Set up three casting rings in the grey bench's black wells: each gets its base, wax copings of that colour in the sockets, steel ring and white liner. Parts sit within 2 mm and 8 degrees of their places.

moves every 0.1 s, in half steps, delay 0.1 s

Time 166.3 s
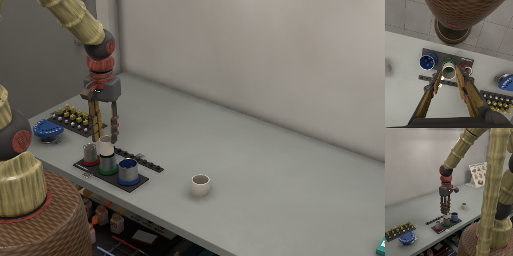C530 R439733641500600500407500537039e397591579

hold
R501498498
R501502498
R501504498
R502506497
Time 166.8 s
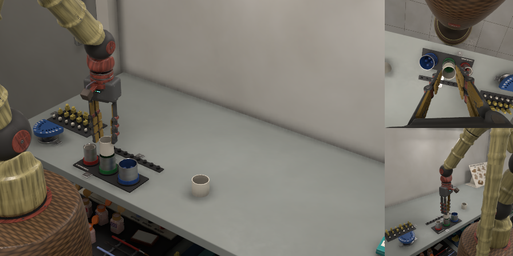C530 R439734642500600500407500537039e398591580

R500506496
R499506497
R499506497
R501508498
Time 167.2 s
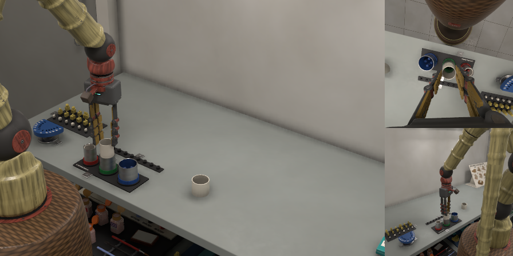C530 R439735641500600500407500537039e398591581

R501510498
R501510498
R499508497
R500508496
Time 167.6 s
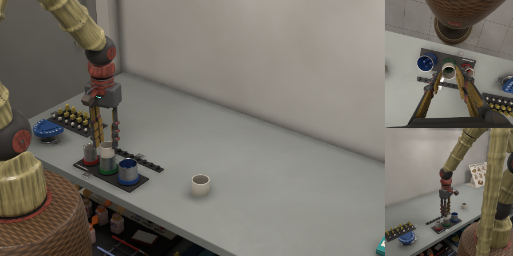C530 R439738642500600500407500537039e399592583

R500510496
R499510497
R501508498
R501508498
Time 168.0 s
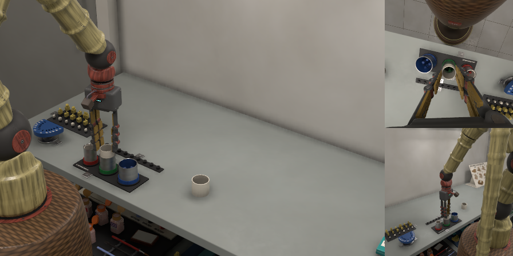C530 R439741642500600500407500537039e400593584

R499508497
R499510497
R500510496
R500508496
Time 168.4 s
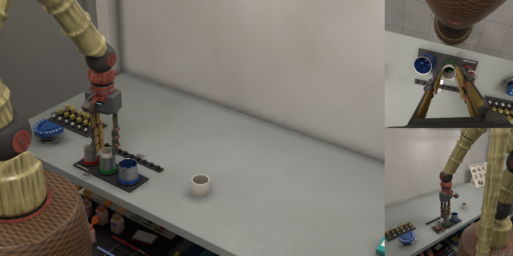C530 R439743642500600500407500537039e402594586

hold
hold
hold
R501498498500500500510
R501498498500500500509
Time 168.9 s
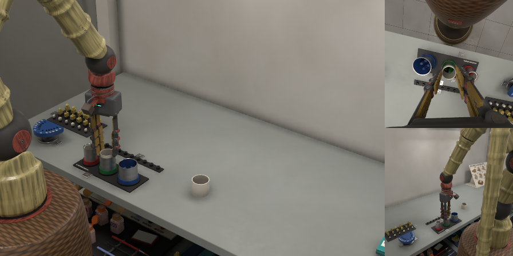C530 R439744641500600500407500537039e402594586

hold
hold
hold
hold
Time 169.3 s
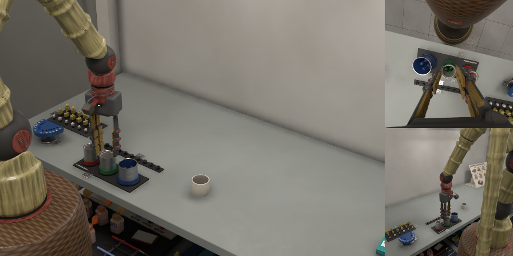C530 R439744641500600500407500537046e402594586

hold
hold
R501488498
R505478496500500500519
R526474488
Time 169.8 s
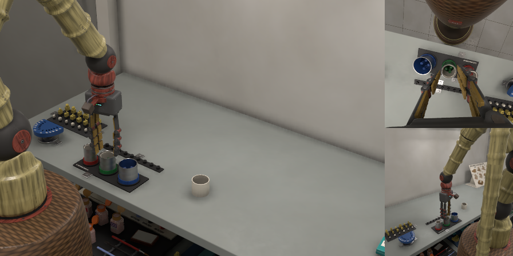C530 R439742641500600500407500537048e401593585

R552478480
R578486470
R594494463
R603498459
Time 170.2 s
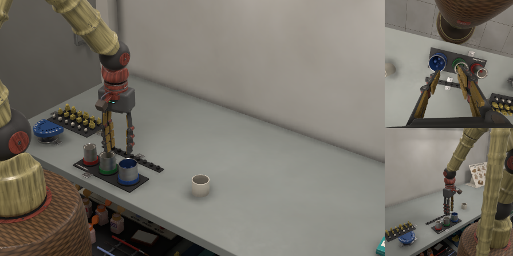C530 R454739636499600500407499537056e405593585

R603498459
R603498459
R603498459
R603498459
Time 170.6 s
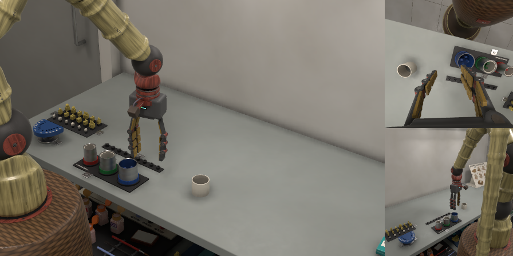C530 R475739628499600500407499537067e416595586

R603498459
R602498461
R600500462
R587512468
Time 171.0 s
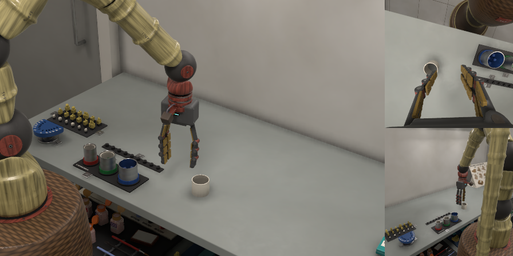C530 R497740620499600500407499537067e429599587

R566524474
R537530485
R513526494
R498514499
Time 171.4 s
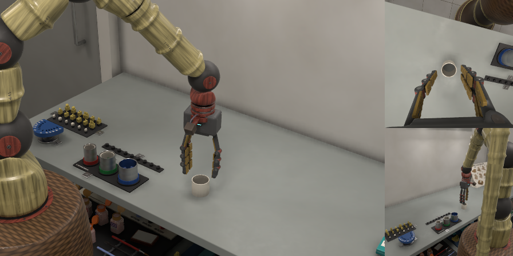C530 R507746616499600500407499537067e437603588

R497502501501500498500
R497496501
hold
hold
hold
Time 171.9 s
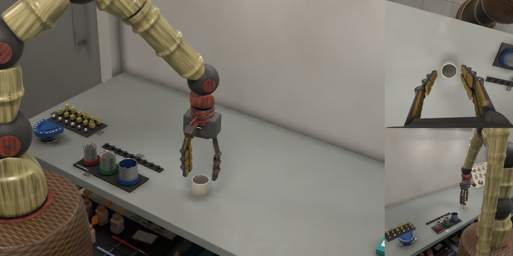C530 R507746616500600500407500537067e438604588

R496496500
R495496501
R495496501
hold
hold
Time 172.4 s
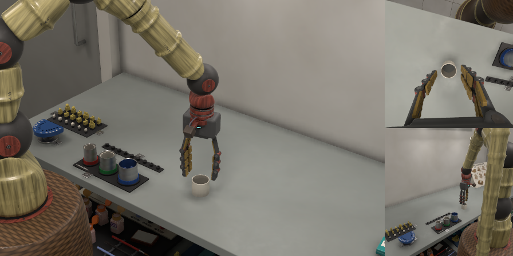C530 R506746616500600500407500537067e437603588

R498504499
R498510499
R497514498
R498514499
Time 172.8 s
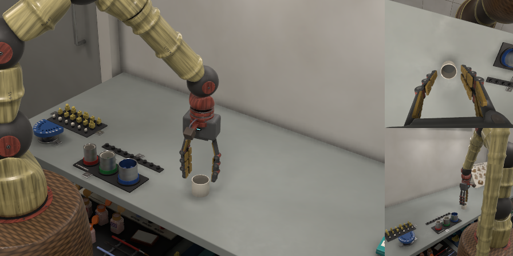C530 R506748616500600500407500537067e438604588

hold
hold
hold
R497496498500500500474
hold
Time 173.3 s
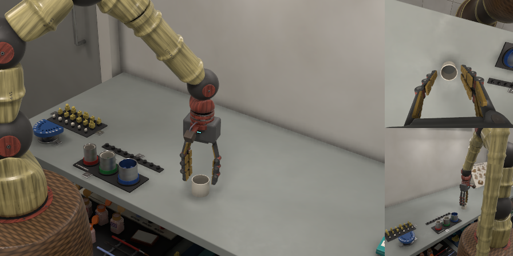C530 R507750616500600500407500537067e439605588

hold
R497498501
hold
hold
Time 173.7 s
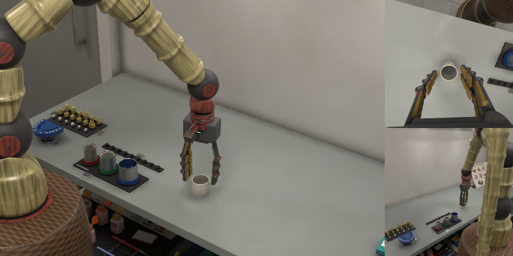C530 R506750616500600500407500537059e439605588

hold
hold
hold
hold
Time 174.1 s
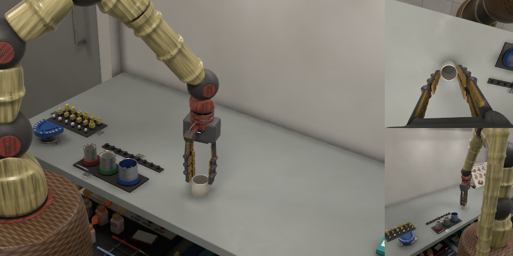C530 R506750616500600500407500537047e439605588

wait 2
R497484498
R496470500
R490448501
R479434504
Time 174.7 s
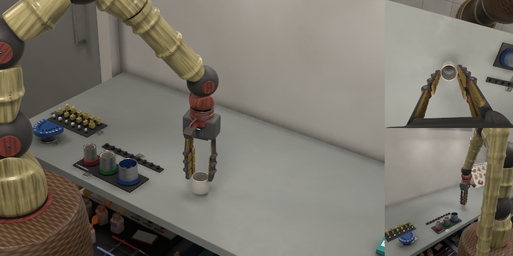C530 R506745616500600500407500537047e436602587

R456428511
R429436518
R410454523
R400470524
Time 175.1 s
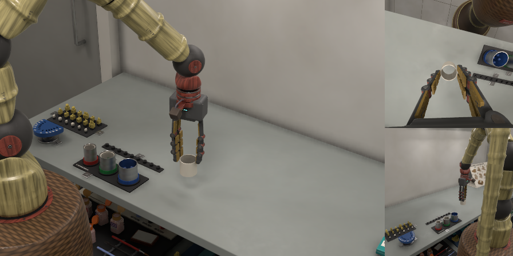C530 R496733619501600500407501537047e425596585

R397486525
R396492526
R396498526
R399498526
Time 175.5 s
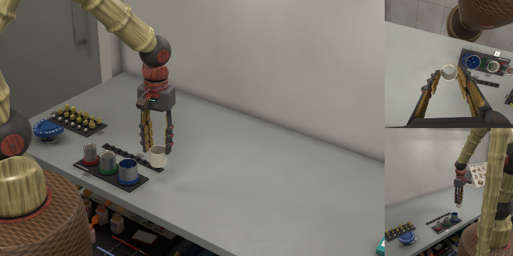C530 R471730625501600500407501537047e407591581

R409500520
R424502515
R450508510
R474512505
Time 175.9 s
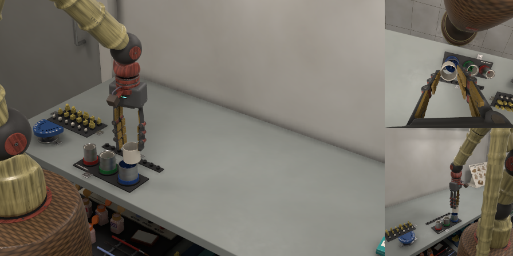C530 R456731629501600500407501537047e400590578

R490510501
Re501510503
hold
hold
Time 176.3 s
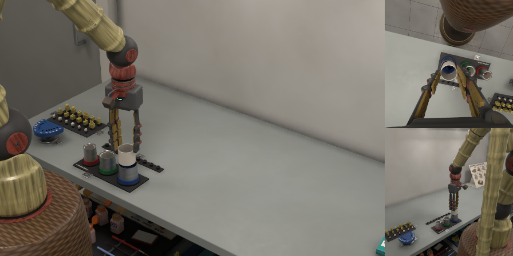C530 R454733630500600500407500537047e400591578

R499498497
hold
R501500498
R502500497
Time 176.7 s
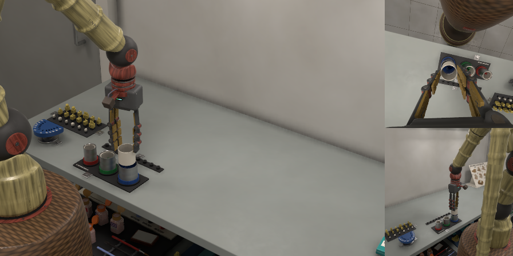C530 R454733630500600500407500537047e400591578

R502498497
hold
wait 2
R499500497
R499502497
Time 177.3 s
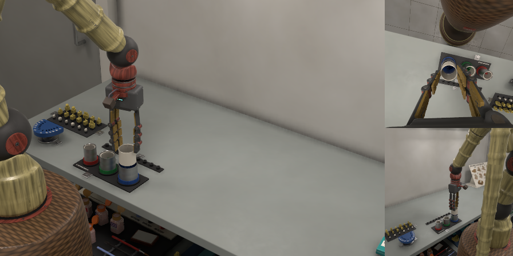C530 R455733630500600500407500537047e400591578

R500504496
R500504496
R499506497
R498506499
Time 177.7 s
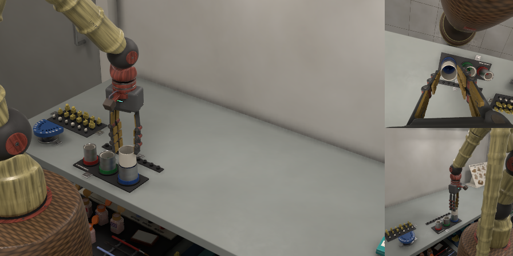C530 R455734629500600500407500537047e401591579

R500508500
R501508498
R499508497
R499508497
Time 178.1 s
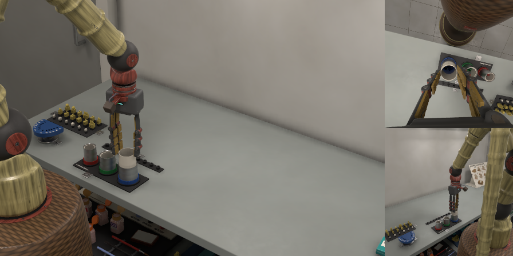C530 R455736630500600500407500537047e402592580

R499510497
R499510497
R499508497
R499508497
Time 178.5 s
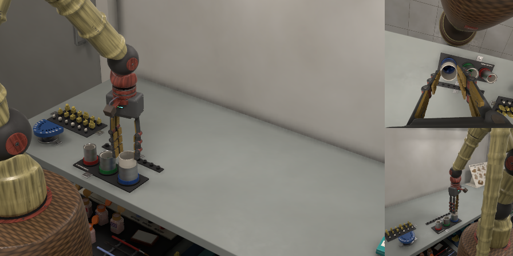C530 R455739629500600500407500537047e404593581

R499510497
R499510497
R501508498
R501508498
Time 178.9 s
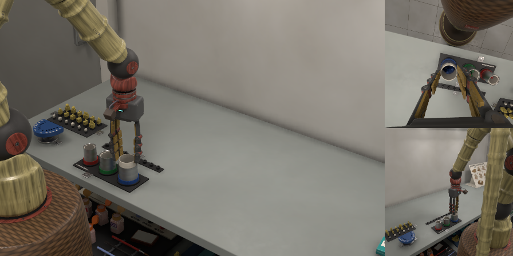C530 R455742629500600500407500537047e405593583

R499508497
R499508497
hold
hold
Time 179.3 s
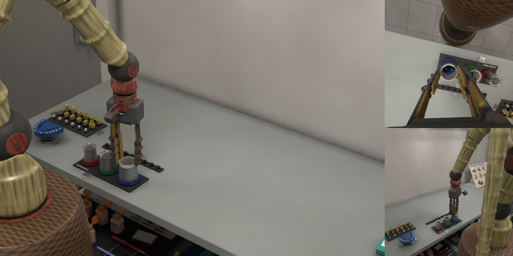C530 R455744629500600500407500537047e406594584

hold
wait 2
R498498499498500499510
R498498499498500499509
hold
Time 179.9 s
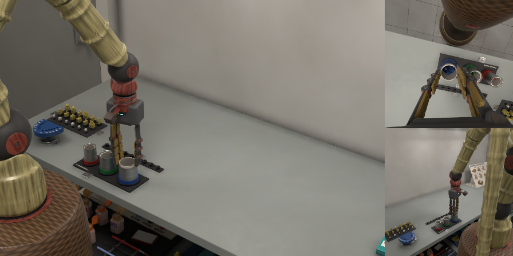C530 R455744629500600500407500537047e406594584

hold
hold
hold
hold
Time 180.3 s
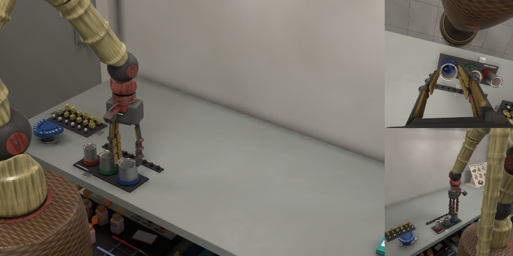C530 R455744629500600499407500537056e406594584

hold
R501488498
R501474498502500501524
R499454497
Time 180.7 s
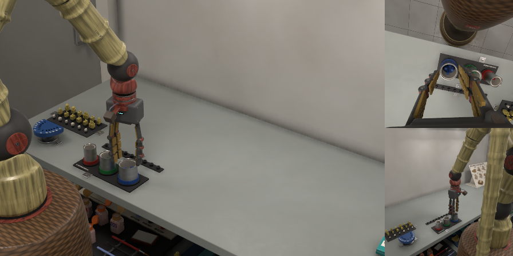C530 R455742630500600500407500537056e405593583

R499438497
R499426497
R501424498
R501434498
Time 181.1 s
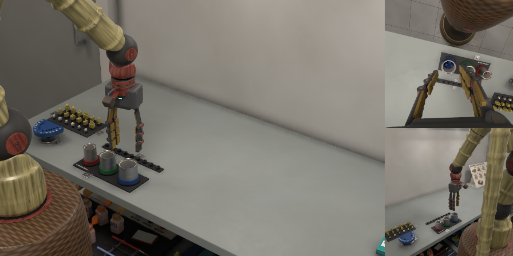C530 R455728629500600500407500537068e397589575

R503450499
R501472498
hold
hold
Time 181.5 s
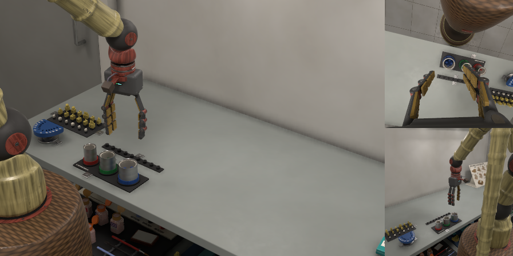C530 R455721629500600500407500537080e395588573

hold
R499488497
R498484499500500500460
R493506500500500500460
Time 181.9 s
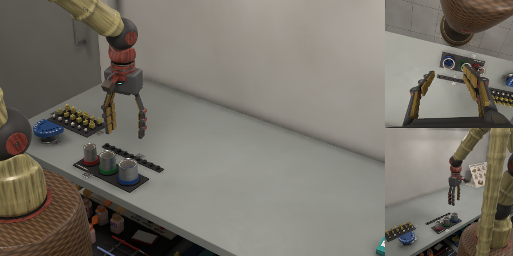C530 R455720629500600500407500537080e394588572

R487538502500500500460
R485566502
R484578504
R487574502501500498460
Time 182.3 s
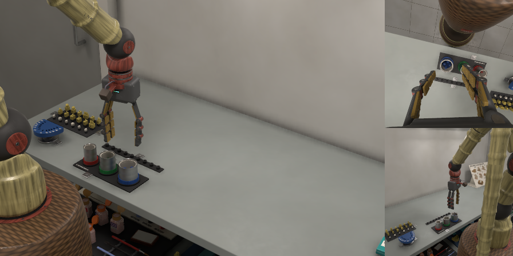C530 R452732630500600499407500537068e399590578

R492560498
R495540497
R497526498
hold
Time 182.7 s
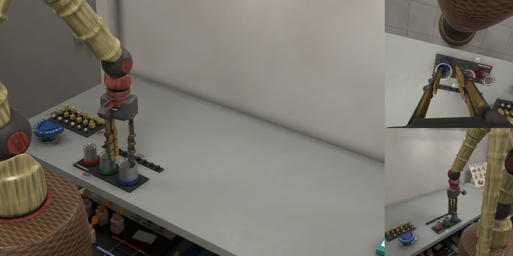C530 R451742631500600500407500537036e404593583

R499502497
Re500508500
hold
hold
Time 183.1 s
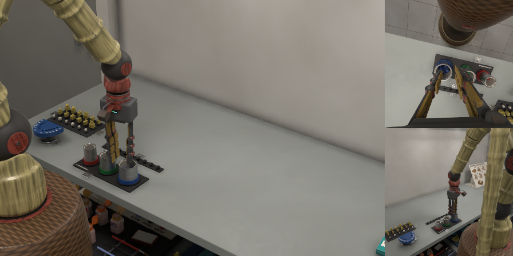C530 R451743631500600500407500537035e404593583

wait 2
R501498498
R501500498
R501504498
R499508497
R499510497
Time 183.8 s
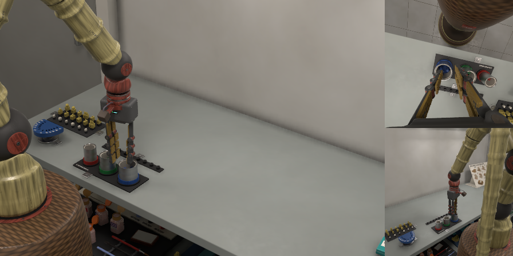C530 R451744631500600500407500537035e405594583

R499510497
R501508498
R501508498
R499508497
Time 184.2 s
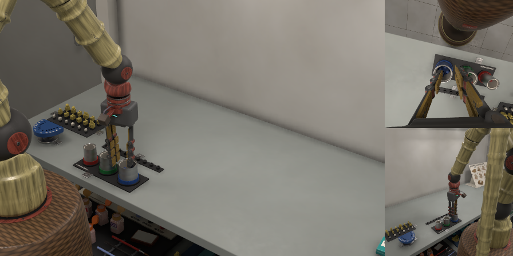C530 R451746631500600500407500537035e406595585

R499508497
R499506497
hold
R499500497
